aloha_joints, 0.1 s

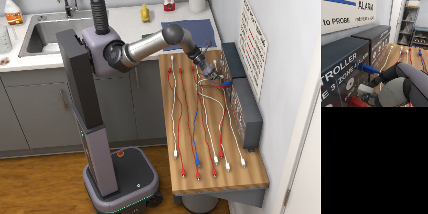R joints 132 32 22 113 69 81 21, 513 -302 108, 65 -28 -71, -39 -92 0, 4, tips 13 27 105, 14 49 105, 6 38 53, -9 36 47. Torso joints 845. Base. Camera -377 -1566 1328, 30 67 -68, 89 -45 -5
[2.301, 0.550, 0.391, 1.971, 1.210, 1.420, 0.369, 0.05, 0.013, 0.027, 0.105, 0.014, 0.049, 0.105, 0.006, 0.038, 0.053, -0.009, 0.036, 0.047, 0.845, 0.000, 0.000, 0.000]

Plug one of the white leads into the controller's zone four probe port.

[2.296, 0.550, 0.400, 1.942, 1.242, 1.422, 0.345, 0.00, 0.014, 0.036, 0.103, 0.015, 0.041, 0.102, 0.006, 0.037, 0.053, -0.009, 0.036, 0.047, 0.845, 0.000, 0.000, 0.000]
